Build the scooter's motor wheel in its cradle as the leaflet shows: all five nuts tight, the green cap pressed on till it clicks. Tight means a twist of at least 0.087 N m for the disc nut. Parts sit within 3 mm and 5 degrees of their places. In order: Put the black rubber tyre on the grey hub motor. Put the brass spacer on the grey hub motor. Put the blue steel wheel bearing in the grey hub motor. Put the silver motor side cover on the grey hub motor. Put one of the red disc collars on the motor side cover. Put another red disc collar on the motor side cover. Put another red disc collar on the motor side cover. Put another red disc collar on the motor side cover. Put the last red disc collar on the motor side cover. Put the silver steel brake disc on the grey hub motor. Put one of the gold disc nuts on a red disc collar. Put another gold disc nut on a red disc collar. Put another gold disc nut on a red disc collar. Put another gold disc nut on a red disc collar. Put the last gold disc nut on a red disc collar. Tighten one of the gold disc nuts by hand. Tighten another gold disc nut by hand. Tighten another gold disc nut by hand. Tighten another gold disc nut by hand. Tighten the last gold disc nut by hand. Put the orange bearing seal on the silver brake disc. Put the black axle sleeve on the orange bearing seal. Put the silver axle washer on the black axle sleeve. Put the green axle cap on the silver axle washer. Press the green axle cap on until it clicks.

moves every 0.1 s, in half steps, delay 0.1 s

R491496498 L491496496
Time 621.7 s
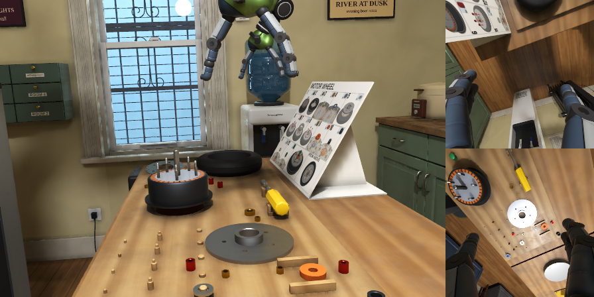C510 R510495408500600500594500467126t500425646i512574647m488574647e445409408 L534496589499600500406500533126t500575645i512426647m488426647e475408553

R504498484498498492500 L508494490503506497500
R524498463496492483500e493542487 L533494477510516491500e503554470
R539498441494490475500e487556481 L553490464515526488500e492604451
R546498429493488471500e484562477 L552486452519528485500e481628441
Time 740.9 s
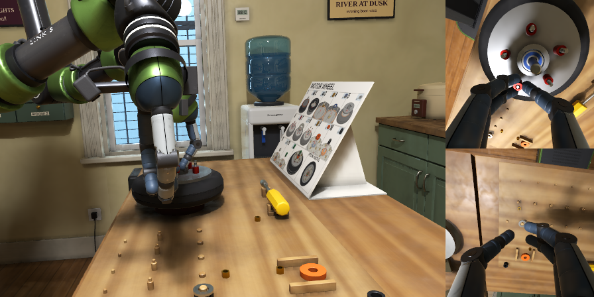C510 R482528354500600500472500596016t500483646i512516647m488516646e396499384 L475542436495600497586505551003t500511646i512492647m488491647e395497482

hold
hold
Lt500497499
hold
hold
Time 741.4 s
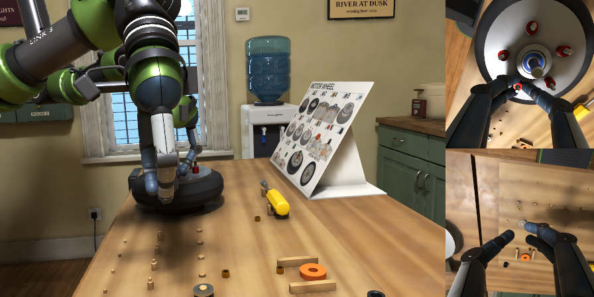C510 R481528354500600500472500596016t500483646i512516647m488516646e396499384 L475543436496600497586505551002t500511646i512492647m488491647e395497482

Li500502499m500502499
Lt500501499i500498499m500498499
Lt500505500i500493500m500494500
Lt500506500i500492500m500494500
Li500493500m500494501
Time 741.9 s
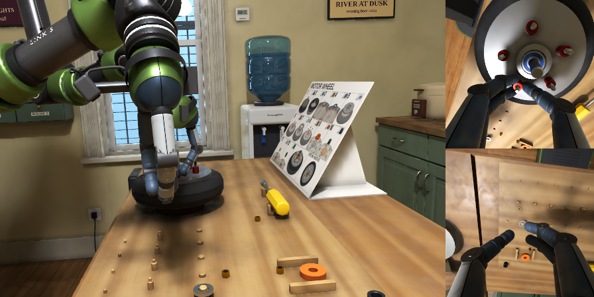C510 R482528354500600500472500596016t500483646i512516647m488516646e396499384 L475543436496600497586505551010t500514645i512487647m488487646e395497482

Lt500505501m500497500
L499494502t500504501i500499500m500499500
L499482502t500504501
L499466502
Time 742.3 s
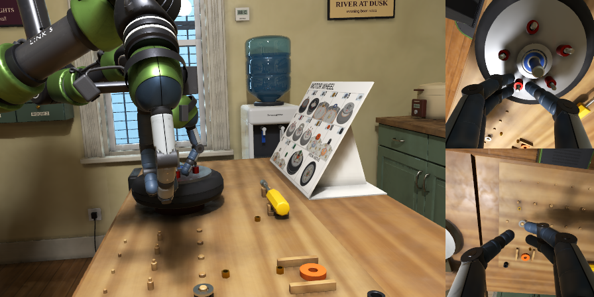C510 R481528354500600500472500596016t500483646i512516647m488516646e396499384 L475543436496600497586505551017t500518646i512484647m488484646e395497482

L499450502t500499500
L496452501
L496466501
Lt500499500
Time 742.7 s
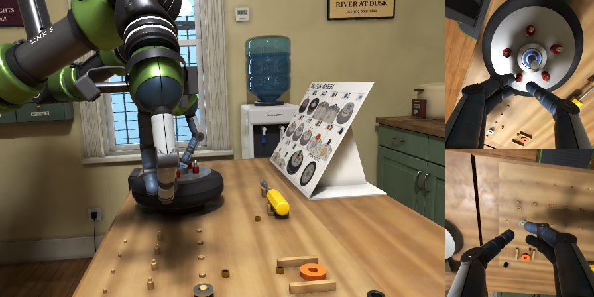C510 R482528354500600500472500596016t500483646i512516647m488516646e396499384 L475536436496600497586505551017t500518646i512484647m488484646e396496481

L499494502
hold
hold
hold
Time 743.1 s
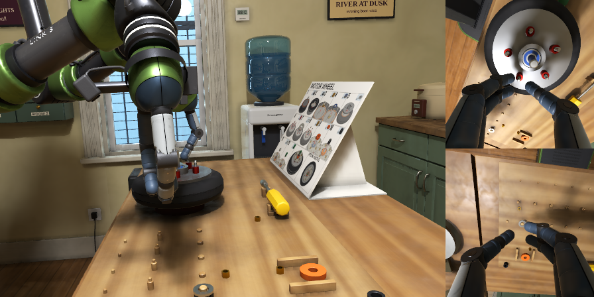C510 R482528354500600500472500596016t500483646i512516647m488516646e396499384 L475535436496600497586505551016t500517646i512484647m488484646e396496481

L497490503502484501500t500504500i500496500m500496500
L497480505504468501500t500512500i500487500m500487500
L496472509504454501500t500520500i500480500m500480500
L496470516504450501500t500525500i500475500m500475500
L493472520504448501500t500526500i500473500m500473500
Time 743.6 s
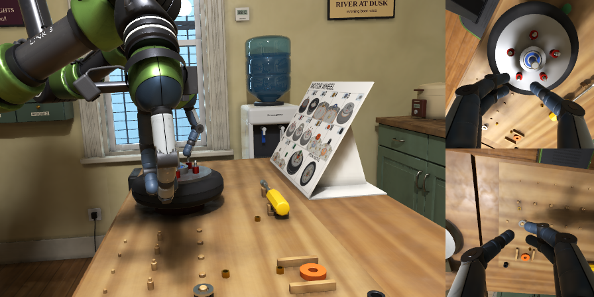C510 R481528354500600500472500596016t500483646i512516647m488516646e396499384 L475532437496600498576505565046t500532646i512469647m488469647e398495479

L492476525504448499500t500527500i500472500m500472500
L490482527501450498500t500526499i500474499m500477500
L491484529497452495500t500522499i500480499m500478499
L491488529491454488500t500513499i500487499m500487499
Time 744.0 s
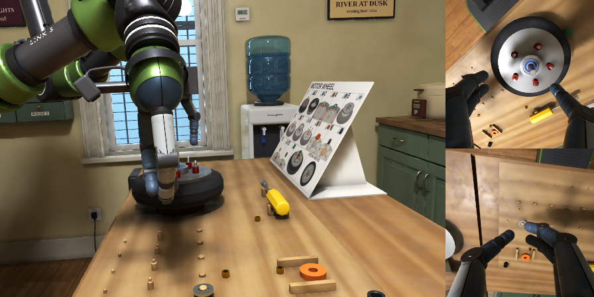C510 R482528354500600500472500596016t500483646i512516647m488516646e396499384 L474529440497600498554503584113t500566646i512435647m488437647e400495478

L488490528485458481500m500493500
L488492528481460476500m500498500
L488494528479462474500
L489494530478462477500
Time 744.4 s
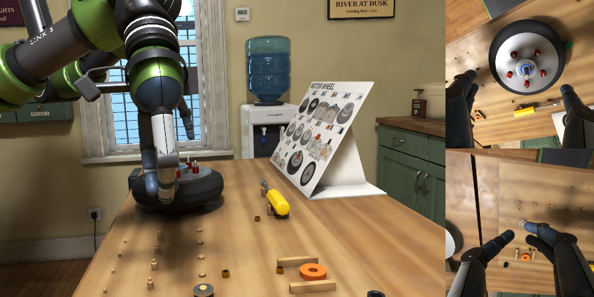C510 R482528354500600500472500596016t500483646i512516647m488516646e395499384 L473527444509599490533506594126t500575645i512426646m488426647e395497483

L489496530476460479500
L489496530476460479500
L489496530477458481500
L489498530477458483500
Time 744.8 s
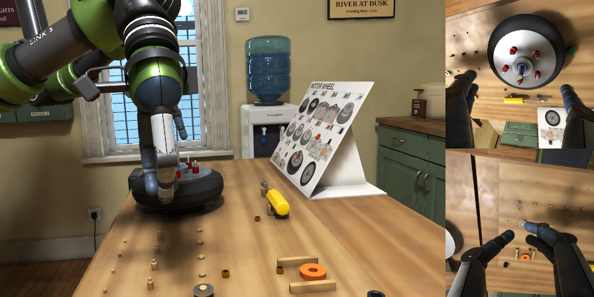C510 R481528354500600500472500596016t500483646i512516647m488516646e396499384 L472527449524595481513516598126t500575645i512426646m488426647e387499489

L489498530476458486500
L487498530476458486500
L487498530474458488500
L487500532475456490500
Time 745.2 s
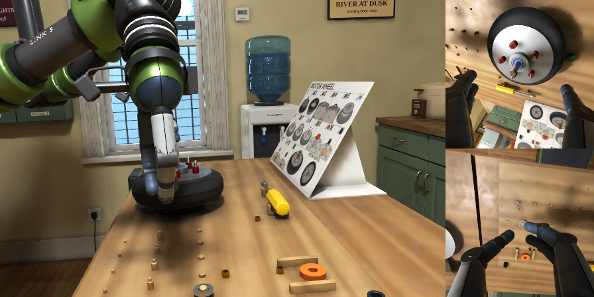C510 R481528354500600500472500596016t500483646i512516647m488516646e396499384 L470526453537590476492529595126t500575645i512426646m488426647e381499494

L489500532475456490500
L489500532475456492500
L489502532475456492500
L489502532474456494500
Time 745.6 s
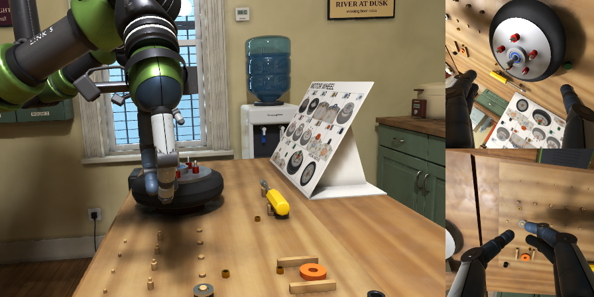C510 R481528354500600500472500596016t500483646i512516647m488516646e396499384 L469526458548584474471543585126t500575645i512426646m488426647e375499497

L487502532474456494500
L487500532474456496500
L487502532475456498500
L488502534475456500500
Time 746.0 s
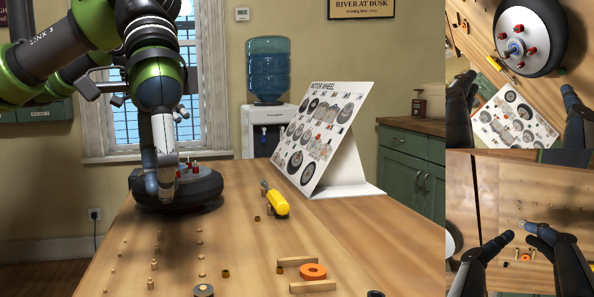C510 R481528354500600500472500596016t500483646i512516647m488516646e396499384 L468526463557578475453556568126t500575645i512426646m488426647e369499500

L490504534476456502500
L490502534476456504500
L489502532476454504500
L489502532479454505500
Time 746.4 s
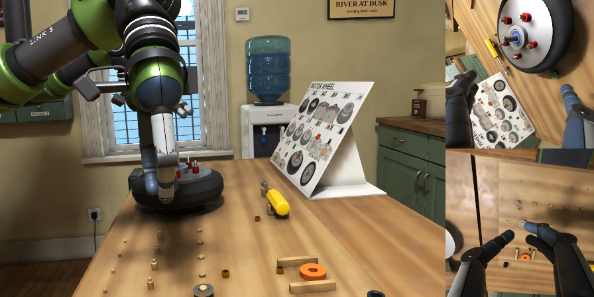C510 R481528354500600500472500596016t500483646i512516647m488516646e396499384 L467527469562576480438563546126t500575645i512426646m488426647e365498500

L489504532479454505500
L490504534479456507500
L488504534477456508500
L490504534477454508500
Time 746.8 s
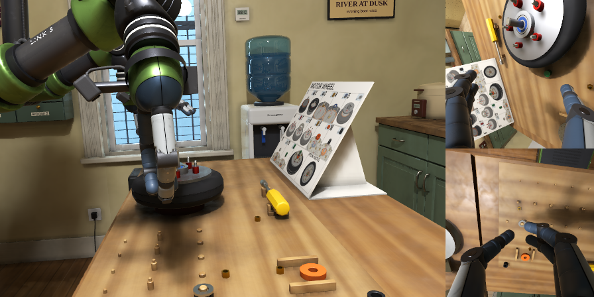C510 R481528354500600500472500596016t500483646i512516647m488516646e396499384 L465528474564576486427565521126t500575645i512426646m488426647e363498500

L489504532479454507500
L489504532479454507500
L489504532479454507500
L489504532480454509500
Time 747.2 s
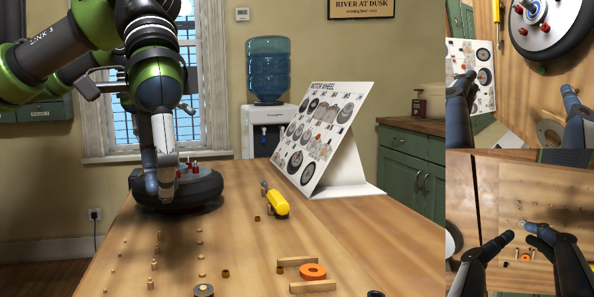C510 R481528354500600500472500596016t500483646i512516647m488516646e396499384 L464528480563578494422562493126t500575645i512426646m488426647e361498499

L491504531480454509500
L491504531482454511500
L491506531482454511500
L491506531482454511500
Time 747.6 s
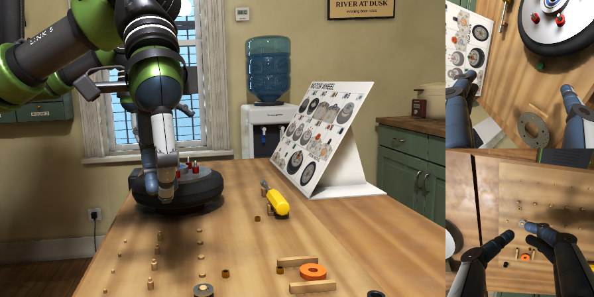C510 R481528354500600500472500596016t500483646i512516647m488516646e396499384 L463529485559581501424556466126t500575645i512426646m488426647e360498497

L492504533482454511500
L491504531483454513500
L493504529483456513500
L493504520488468509500
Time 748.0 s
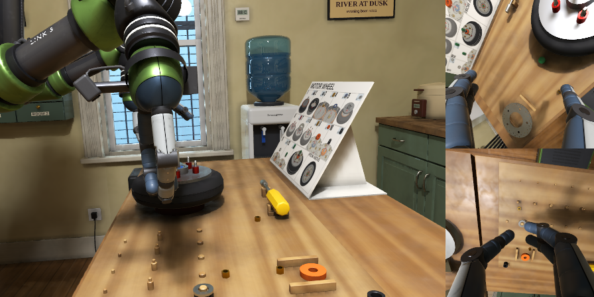C510 R481528354500600500472500596016t500483646i512516647m488516646e396499384 L462530490552585507433546442126t500575645i512426646m488426647e361498496

hold
L497500505
hold
hold
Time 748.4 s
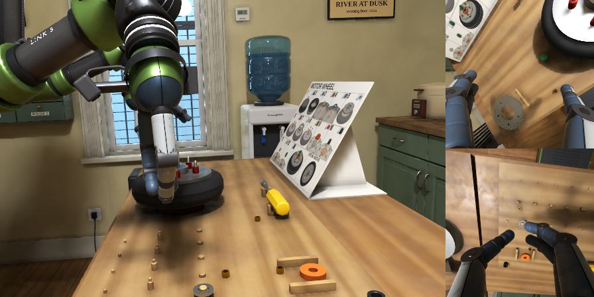C510 R481528354500600500472500596016t500483646i512516647m488516646e396499384 L461531492549587509438542433126t500575645i512426646m488426647e361498495

hold
L496500509495486505500
L495502520490470511500
L494504526485458514500
L493506529485456516500
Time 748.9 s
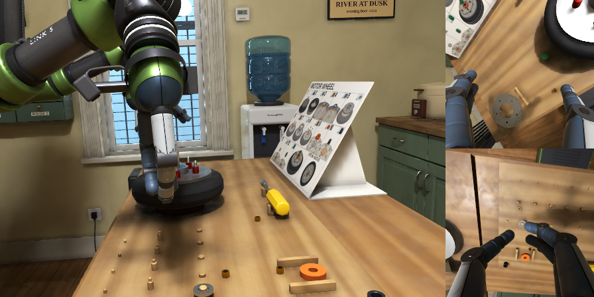C510 R481528354500600500472500596016t500483646i512516647m488516646e396499384 L461531494545589511444538426126t500575645i512426646m488426647e363498495

L493506529486454518500
L493506529486454518500
L493504529486454520500
L495504528486454520500
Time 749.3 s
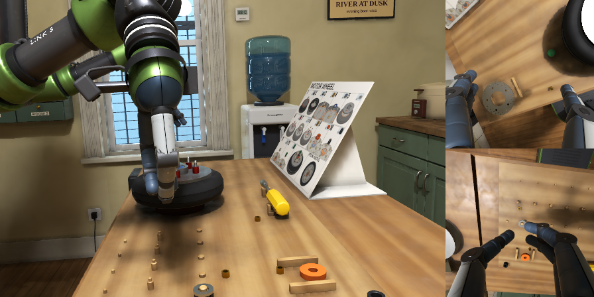C510 R482528354500600500472500596016t500483646i512516647m488516646e396499384 L460532499533594513462526411126t500575645i512426646m488426647e366499494

L495504528488456519500
L495506528488456519500
L495506528489456521500
L493506529489456523500
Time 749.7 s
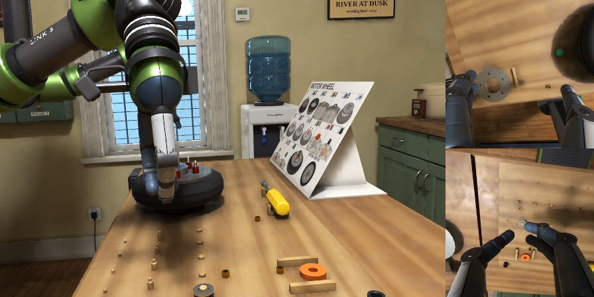C510 R482528354500600500472500596016t500483646i512516647m488516646e396499384 L459533503518597513483516403126t500575645i512426646m488426647e371499494

L495506528491456523500
L495506528491456523500
L493508529494454516500
L493508529496452509500
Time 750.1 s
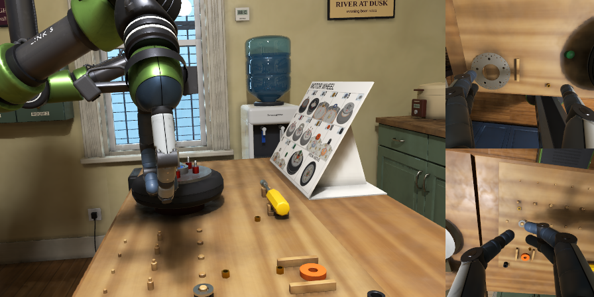C510 R482528354500600500472500596016t500483646i512516647m488516646e396499384 L458535508502599510506510401126t500575645i512426646m488426647e376499495

L489508530500450502500
L489508530501450498500
L489508532503450495500
L491508531502450493500
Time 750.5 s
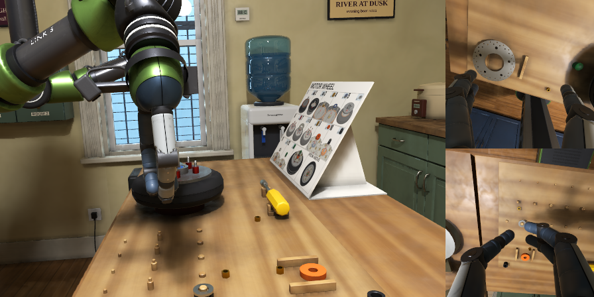C510 R481528354500600500472500596016t500483646i512516647m488516646e396499384 L456536512498600509533510406126t500575645i512426646m488426647e373499494

L491510531504450493500
L491510531504448493500
L491510531504448493500
L489510530502450493500
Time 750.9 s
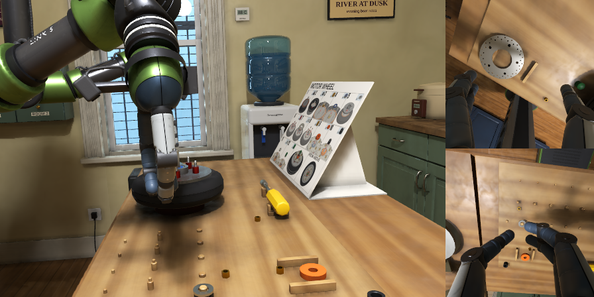C510 R481528354500600500472500596016t500483646i512516647m488516646e396499384 L455538518498599510559510420126t500575645i512426646m488426647e368499492

L491510529502450493500
L489510530502450493500
L491510529502450493500
L491510529502450493500
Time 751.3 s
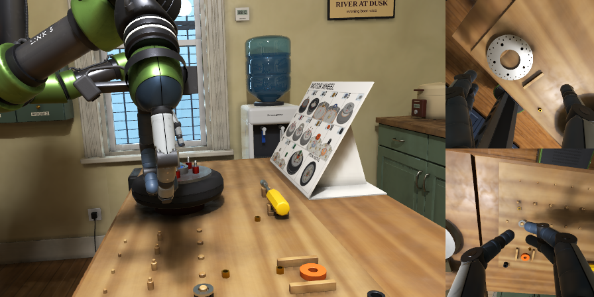C510 R481528354500600500472500596016t500483646i512516647m488516646e396499384 L454540522498599511579508440126t500575645i512426646m488426647e364498489

L491512529502450493500
L491512529504448493500
L491514529504448493500
L490516527504450493500
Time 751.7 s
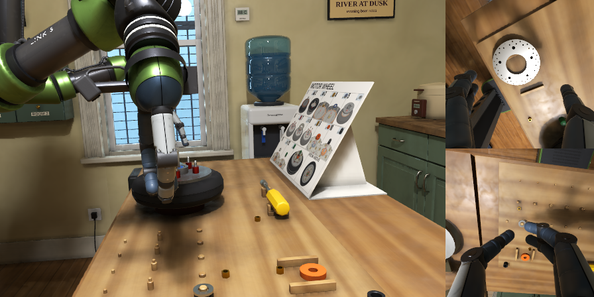C510 R482528354500600500472500596016t500483646i512516647m488516646e396499384 L453542527499599512594505465126t500575645i512426646m488426647e361497487

L492518525502450493500
L493520520502454493500
L495514514503468495500
hold
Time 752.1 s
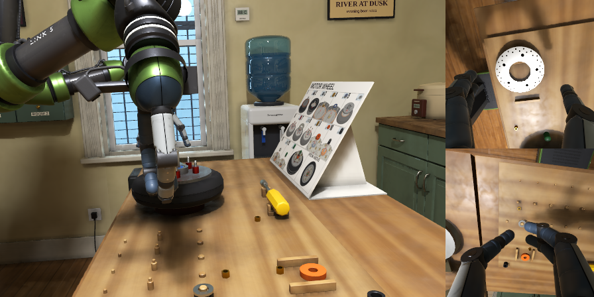C510 R481528354500600500472500596016t500483646i512516647m488516646e396499384 L452545531499599512600502492126t500575645i512426646m488426647e358497486

L499502502501494498500
hold
hold
L498498500500500500500
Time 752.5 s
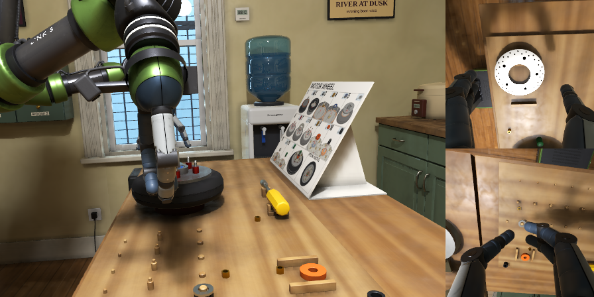C510 R482528354500600500472500596016t500483646i512516647m488516646e396499384 L452546532499599513600501497126t500575645i512426646m488426647e358497486

L498510500500506502500
L498530499501518504500
L498552499500530506500
L498564499500538506500
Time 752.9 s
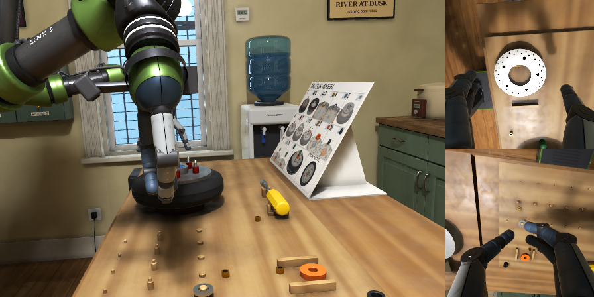C510 R481528354500600500472500596016t500483646i512516647m488516646e396499384 L452549532498599514599503489126t500575645i512426646m488426647e359497486

L498566499499536504500
L496560499501528504500
L496548499500516502500
L498536500
